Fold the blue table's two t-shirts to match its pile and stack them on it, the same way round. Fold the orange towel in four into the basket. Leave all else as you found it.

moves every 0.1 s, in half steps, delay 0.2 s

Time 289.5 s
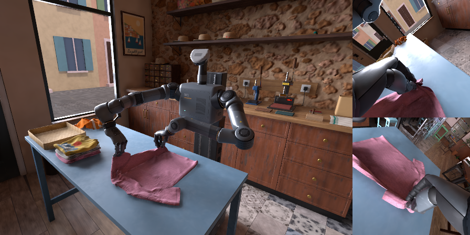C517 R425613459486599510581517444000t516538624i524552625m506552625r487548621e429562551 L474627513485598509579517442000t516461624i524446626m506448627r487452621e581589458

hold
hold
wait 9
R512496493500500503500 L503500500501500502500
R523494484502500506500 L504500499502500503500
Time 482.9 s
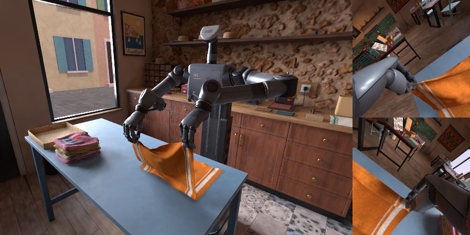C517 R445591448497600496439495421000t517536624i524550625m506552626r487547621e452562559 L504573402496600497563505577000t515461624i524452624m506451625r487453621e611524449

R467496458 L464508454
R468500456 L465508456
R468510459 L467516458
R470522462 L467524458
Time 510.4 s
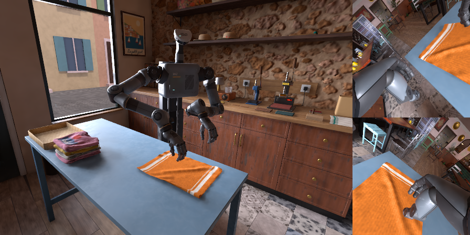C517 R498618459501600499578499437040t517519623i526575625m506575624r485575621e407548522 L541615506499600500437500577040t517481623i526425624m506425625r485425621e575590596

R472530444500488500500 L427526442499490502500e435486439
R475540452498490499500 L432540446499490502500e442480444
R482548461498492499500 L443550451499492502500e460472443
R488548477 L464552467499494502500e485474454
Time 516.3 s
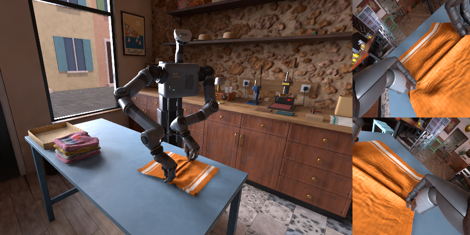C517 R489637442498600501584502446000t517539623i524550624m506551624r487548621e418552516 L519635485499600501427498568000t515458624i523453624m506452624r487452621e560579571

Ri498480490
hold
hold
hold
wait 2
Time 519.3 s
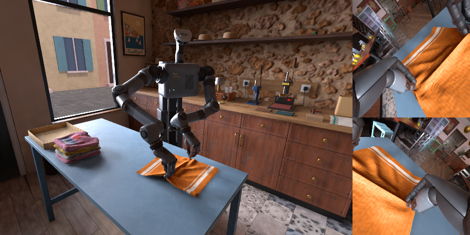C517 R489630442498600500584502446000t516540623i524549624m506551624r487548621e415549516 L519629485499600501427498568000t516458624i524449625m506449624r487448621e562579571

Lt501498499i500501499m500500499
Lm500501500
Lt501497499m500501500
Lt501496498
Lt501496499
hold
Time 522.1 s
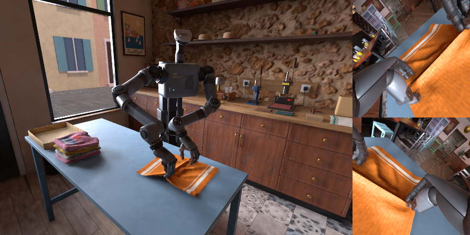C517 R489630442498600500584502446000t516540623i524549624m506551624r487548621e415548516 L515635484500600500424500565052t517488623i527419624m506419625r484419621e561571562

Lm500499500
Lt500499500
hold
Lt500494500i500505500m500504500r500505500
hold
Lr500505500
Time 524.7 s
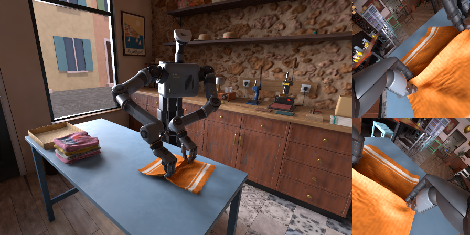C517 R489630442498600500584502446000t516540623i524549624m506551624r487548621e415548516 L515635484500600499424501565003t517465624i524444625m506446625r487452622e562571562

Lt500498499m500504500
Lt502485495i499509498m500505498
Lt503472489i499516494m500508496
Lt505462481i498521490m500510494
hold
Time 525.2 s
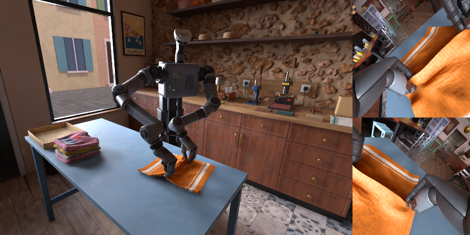C517 R489630442498600500584502446000t516540623i524549624m506551624r487548621e415548516 L515635484500600500424500565000t516464624i524447625m506448625r487453621e561571562

Lm500511494
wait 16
L502510501
hold
hold
hold
hold
hold
hold
R501494498 L502500501
R499484497 L504488502
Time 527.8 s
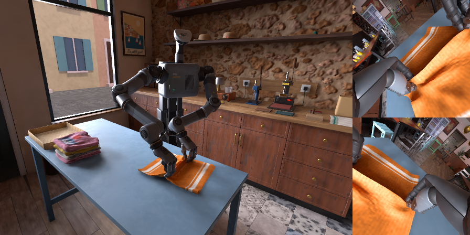C517 R489630442498600500584501446000t516540623i524549624m506551624r487548621e415548516 L515635484500600500424500565000t516462624i524447625m506447625r487453621e561571562

R498472499499500497500 L504472502
R497466501 L504460502
R497464503 L502456501
R497462501 L502456501500502500500
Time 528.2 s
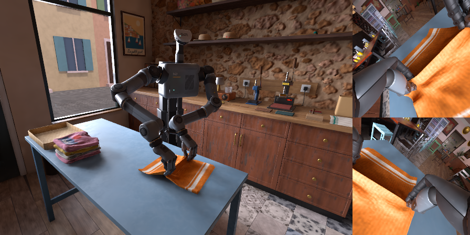C517 R488624442500600500584500446000t516540623i524549624m506551624r487548621e412545516 L516629484500600500424500565000t516462624i524447625m506447625r487453621e564570562

R497464501 L504456502
R497464501498498499500 L504456500500504500500e515486491
R497464503 L503456499e516484489
R495464502499500497500 L502456501501504498500
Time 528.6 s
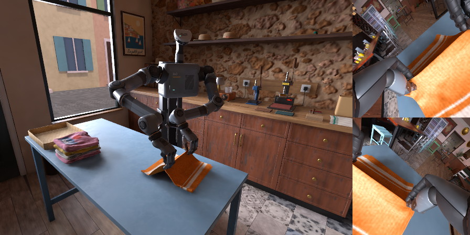C517 R488617442500600499585500447000t516540623i524549624m506551624r487548621e410541517 L516620484500600500425500566000t516462624i524447625m506447625r487453621e567568561

R495472502 L502464501
R497480503 L502476501
R500490500 L500488500
hold
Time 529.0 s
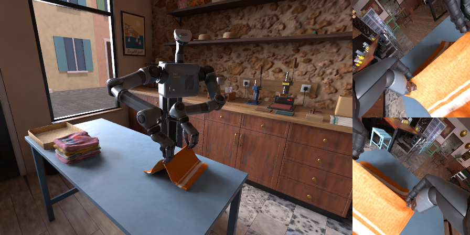C517 R487610443501600499584498447000t516540623i524549624m506551624r487548621e407538518 L517612484501600500426500568000t516462624i524447625m506447625r487453621e569566559

R500500500
hold
hold
hold
R500490500 L502492501
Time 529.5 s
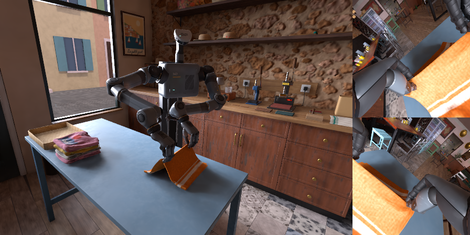C517 R487610442501600499584498447000t516540623i524549624m506551624r487548621e407538518 L517612484501600500426500568000t516462624i524447625m506447625r487453621e568566559

R499480502498500499500 L502480501498500499500
R499468502497500497500 L502466501497498497500
R498460505497500497500 L502458501497496497500
R499456506497500497500 L500454500497496497500
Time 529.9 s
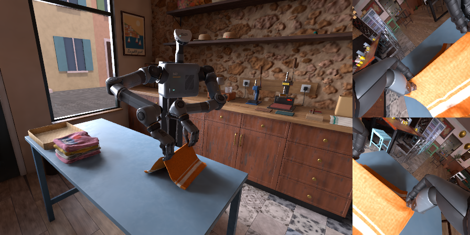C517 R487606443502600498584497446000t516540623i524549624m506551624r487548621e406536518 L517608484502600499426502567000t516462624i524447625m506447625r487453621e569565559

R499456506497500497500 L502454501497498497500e503484488
R501456507497500497500 L504456500497500497500e512474483
R501456507497502497500 L504456500496502494500e516464479
R502456510498504495500 L507456503496502494500e520460480
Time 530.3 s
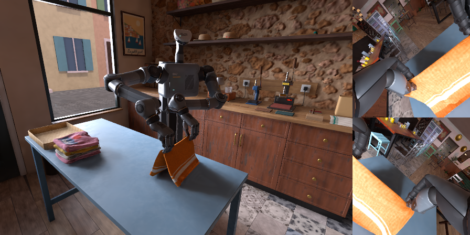C517 R487595444506600495584493446000t516540623i524549624m506551624r487548621e403531520 L518597484505600497425506566000t516462624i524447625m506447625r487453621e570562556

R502458510496504494500 L507456503495504496500e523458482
R501458512496504494500 L511456505496506494500e527456483
R504460515496506494500 L515458506496506494500e528458486
R509460515495508496500 L519462506497508497500e533468495
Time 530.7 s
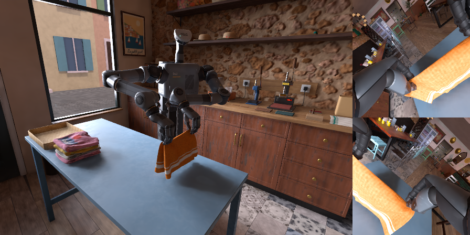C517 R487587446509599493582488444000t516540623i524549624m506551624r487548621e400526523 L519588484509599493427511568000t516462624i524447625m506447625r487453621e575553552

R514462517497512497500 L525464507497512497500
R516466522497512497500 L531466509497514497500
R519470526497512497500 L533472510499512497500
R521472527499512497500 L535476509499510497500
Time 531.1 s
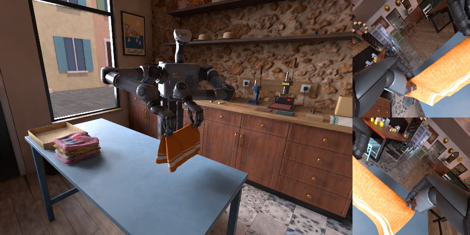C517 R491578450512599489576484437000t516540623i524549624m506551624r487548621e397522526 L525580486511599490434515574000t516462624i524447625m506447625r487453621e583547552

R523476528499512497500 L537476510497510497500
R525478528497512497500 L539478511496512498500
R526480531497512497500 L539482511498512499500
R528482532498512499500 L541484511499512497500e545486526
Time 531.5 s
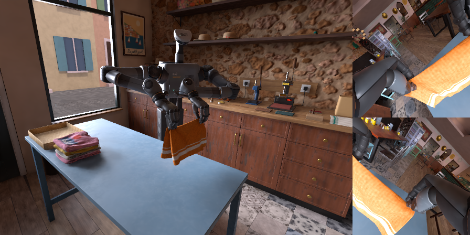C517 R496573456513598486570481431000t516540623i524549624m506551624r487548621e396521527 L534575488511598487441517579000t516462624i524447625m506447625r487453621e592545557

R528484532498512499500 L541484511497512497500e546484529
R528486532498514499500 L541486511496512498500e546486534
R528488532498514499500 L540486513498514499500e547488538
R528488532498514499500 L542486514500514500500e546484540
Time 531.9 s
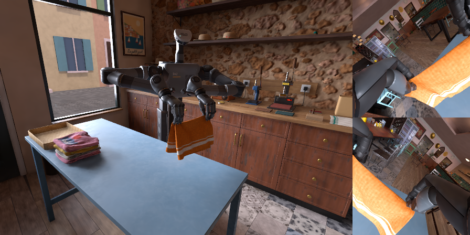C517 R502569463512598483562479424000t516540623i524549624m506551624r487548621e397524526 L543571491512598484449520584000t516462624i524447625m506446625r487453621e602542563

R529490533499514497500 L543488512498514499500
R529490533498512499500 L543490512498514499500
R528490532498512499500 L542490514498514499500
R529494533500512500500e526524476 L542492514498512499500e534500552
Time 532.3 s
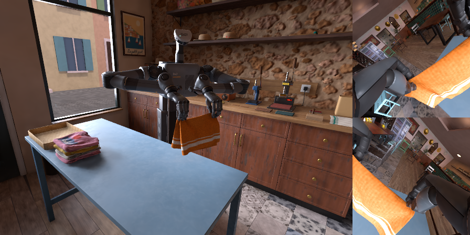C517 R508567470512597480554477419000t516540623i524549624m506551624r487548621e400530522 L552569493510598482459521589000t516462624i524447625m506446625r487453621e612539573

R529496533500512500500 L540494513498512499500e529504552
R524496526498510499500 L535496511500510500500e525496544
R516500518500508500500 L525498507500508500500e519490532
R509500510 L512500503
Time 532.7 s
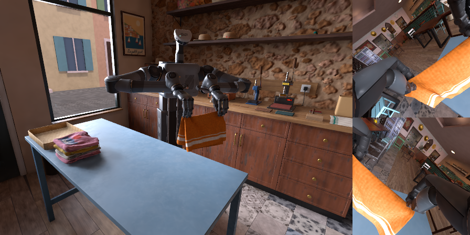C517 R514566476511597479547476415000t516540623i524549624m506551624r487548621e406536518 L560568496509598480466522592000t516462624i524447625m506446625r487453621e619539584

hold
hold
hold
hold
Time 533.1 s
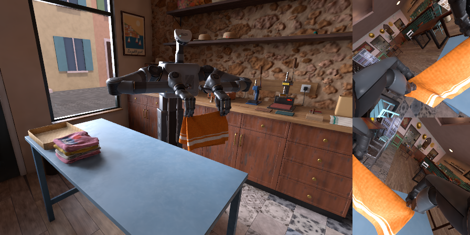C517 R515566477510597479546477414000t516540623i524549624m506551624r487548621e408537517 L561568496509598480467522592000t516462624i524447625m506446625r487453621e620538586

hold
hold
hold
hold
hold
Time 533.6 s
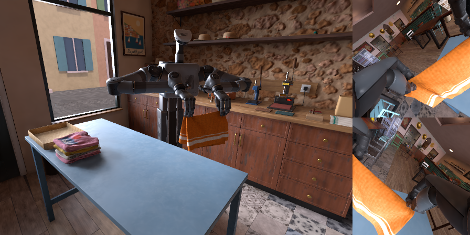C517 R515566477510597479546477414000t516540623i524549624m506551624r487548621e408537517 L561568496509598480467522592000t516462624i524447625m506446625r487453621e620538586

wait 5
B500500505
B500500517
B500500533
L504500502 B500500548
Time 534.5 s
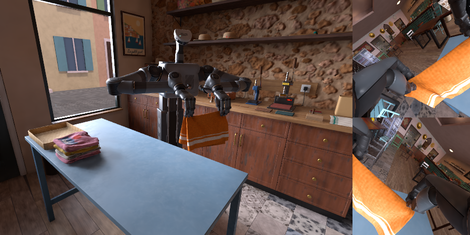C517 R518566477511597479548477416000t516540623i524549624m506551624r487548621e410537515 L564568498510598480464522591000t516462624i524447625m506446625r487453621e620538588

R505500503 L507500504 B500500559
B500500567
R503498502m500489495 B500500571
B500500572
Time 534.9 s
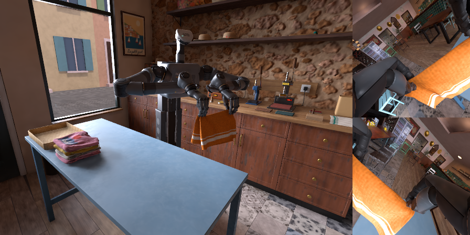C517 R540566482514597481561477424000t516540623i524549624m506551624r487548621e427537502 L582568510513598482451522584000t516462624i524447625m506446625r487453621e623538609

B500500569
B500500563
B500500554
R497500500 B500500543
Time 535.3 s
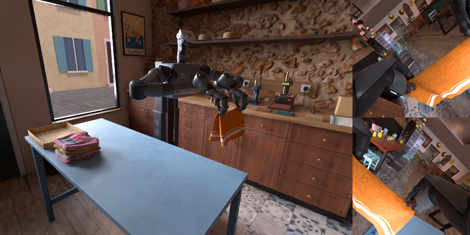C517 R566566494517597485575477438000t516540623i524548624m506551624r487548621e452537490 L601568530516598485434522572000t516462624i524447624m506446625r487453621e621538636

R496500498 B500500529
R496500498499500498500 L496500498 B500500514
R495500497 L496500495 B497500502
L498498497502500499500 B489500498
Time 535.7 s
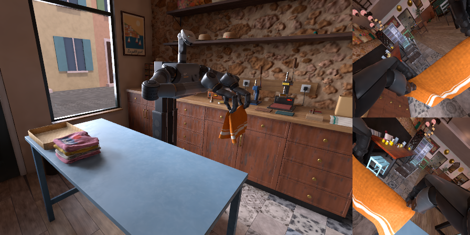C517 R577566502519597486581476446000t516540623i524547624m506551625r487548621e464537486 L608568541517598486428522565000t515461624i524447624m506446625r487453621e618538648

R497498500 B479500498
B470500500
B461500500
L494496505 B453500500
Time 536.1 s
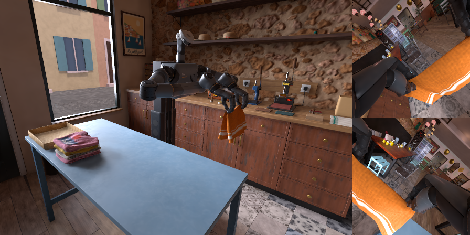C517 R570566506519597486581476446000t516541623i524547624m506551625r487548621e457537491 L602568545518598487428522566000t515461624i524447624m506446625r487453621e612538652

B447500500
B441500501
B437500501
B434500500
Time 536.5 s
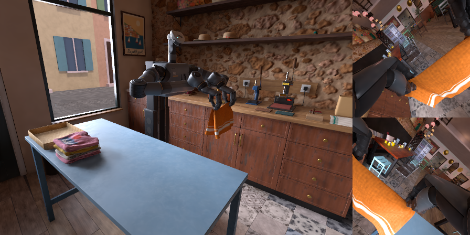C517 R549566522519597486581476446000t516541623i524547624m506551625r487548621e439537506 L581568561518598487428522566000t515461624i524447624m506446625r487453621e594538666

B432500500
B432500500
L500500500 B433500500
B436500500
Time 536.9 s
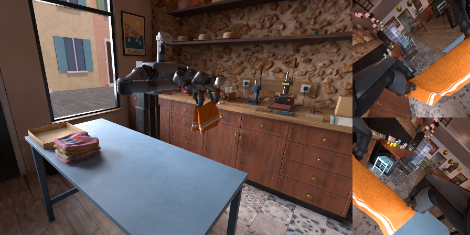C517 R526566541520597486581476446000t516541623i524547624m506551625r487548621e416537524 L557568580518597487428522566000t515461624i524447624m506446625r487453621e570538684

B440500500
B446500500
B453500500
B460500500
